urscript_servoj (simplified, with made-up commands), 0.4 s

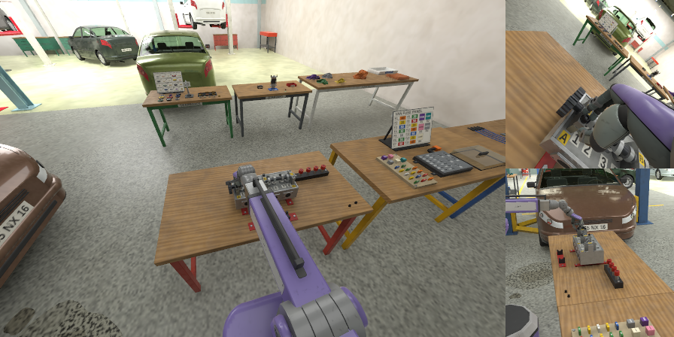R joints -5 87 52 1 -49 -2, 691 71 188, 1 0 -100, 99 11 1, 23, tips 16 29 122, 25 69 124, 6 66 123, -9 31 78, -18 32 70. Torso joints 697. Base. Camera 38 152 905, 72 -18 -66, -25 -97 0
servoj([-0.0796, 1.5152, 0.052, 0.0253, -0.8632, -0.0381])
rq_move(191)
set_thumb([0.016, 0.029, 0.122])
set_index([0.025, 0.069, 0.124])
set_middle([0.006, 0.066, 0.123])
set_ring([-0.009, 0.031, 0.078])
set_little([-0.018, 0.032, 0.070])
set_torso([0.697])
set_base([0.000, 0.000, 0.0000])

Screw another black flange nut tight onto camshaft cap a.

servoj([-0.0106, 1.5178, 0.078, 0.3787, -0.9717, -0.6523])
rq_move(197)
set_thumb([0.015, 0.029, 0.122])
set_index([0.024, 0.065, 0.122])
set_little([-0.018, 0.033, 0.071])
set_base([0.000, 0.000, -0.0009])
